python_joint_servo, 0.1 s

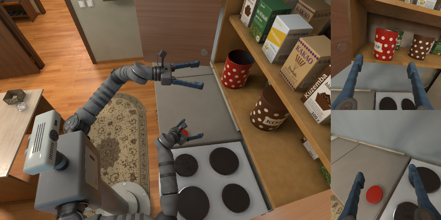R joints 84 17 -77 100 57 -77 -99, 665 108 1130, 77 43 -48, 49 -87 0, 124. L joints 109 39 -63 98 70 -77 -109, 677 145 1513, 97 -25 -6, -25 -97 0, 124. Camera 412 -389 2040, 12 59 -80, 97 -25 -4
right.servo_j([1.460, 0.292, -1.346, 1.743, 0.995, -1.337, -1.732])
right.gripper.move(0.124)
left.servo_j([1.909, 0.680, -1.106, 1.712, 1.224, -1.337, -1.911])
left.gripper.move(0.124)

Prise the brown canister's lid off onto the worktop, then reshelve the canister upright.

right.servo_j([1.509, 0.313, -1.294, 1.795, 0.971, -1.485, -1.597])
left.servo_j([1.942, 0.719, -1.107, 1.726, 1.422, -1.409, -1.953])
